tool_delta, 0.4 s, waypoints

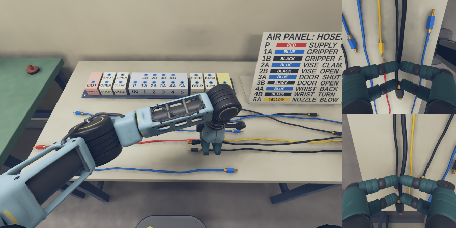R 632 534 266, 0 100 1, -1 -1 100, 0, tips 19 -7 109, 19 8 109, -19 9 109, -19 -9 109. L 123 534 260, 0 100 0, 1 0 -100, 0, tips 19 7 108, 19 -7 108, -19 -9 109, -19 9 109. Base. Head 0 54. Camera 611, 0 81 58, 100 0 0

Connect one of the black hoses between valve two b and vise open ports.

R501503501501500500500t500508494i500488491m500487489r500513490 L499497501500500500500t500493494i500511491m500512490r500488490 B584531535
